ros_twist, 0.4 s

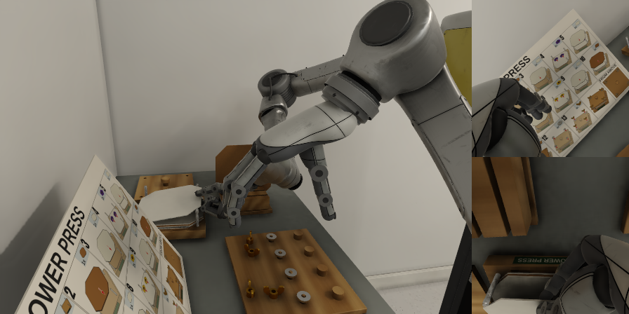R 657 -175 74, 86 -49 -12, 1 25 -97, 0, tips 17 41 134, 20 58 136, 7 49 67, -11 47 60. L 520 219 257, 0 0 -100, -100 0 0, 104, tips 9 10 133, 25 -112 135, 6 -113 135, -11 -113 131. Base. Camera 599 571 454, -5 -94 -33, -100 5 2

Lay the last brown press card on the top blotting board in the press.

right_twist: {linear: {x: -0.090, y: -0.006, z: 0.014}, angular: {x: 0.00, y: 0.00, z: 0.00}}
right_gripper: {position: 0.003}
right_thumb: {thumb_x: -0.001, thumb_y: -0.009, thumb_z: 0.000}
right_index: {index_x: -0.005, index_y: 0.015, index_z: 0.000}
right_middle: {middle_x: 0.000, middle_y: -0.004, middle_z: 0.020}
right_ring: {ring_x: 0.000, ring_y: -0.008, ring_z: 0.017}
left_twist: {linear: {x: 0.000, y: 0.000, z: 0.000}, angular: {x: 0.00, y: 0.00, z: 0.00}}
left_gripper: {position: 0.104}
left_thumb: {thumb_x: 0.000, thumb_y: 0.000, thumb_z: 0.000}
left_index: {index_x: 0.000, index_y: 0.000, index_z: 0.000}
left_middle: {middle_x: 0.000, middle_y: 0.000, middle_z: 0.000}
left_ring: {ring_x: 0.000, ring_y: 0.000, ring_z: 0.000}
cmd_vel: {linear: {x: 0.000, y: 0.000}, angular: {z: 0.000}}
